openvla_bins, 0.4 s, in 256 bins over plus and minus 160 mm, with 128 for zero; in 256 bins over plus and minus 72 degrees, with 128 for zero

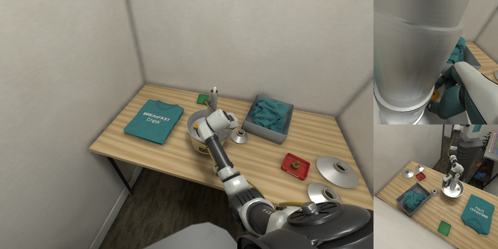R 187 4 835, -9 41 91, 84 -46 29, 14, tips 15 26 125, 15 64 126, 7 45 63, -10 43 56, -22 42 51. Base. Head -23 46. Camera 751, 0 -70 -72

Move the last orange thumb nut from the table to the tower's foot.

129 128 128 123 85 74 62 127 122 128 128 135 128 128 127 133 128 126 133 128 126 132 128 128 128 128 128
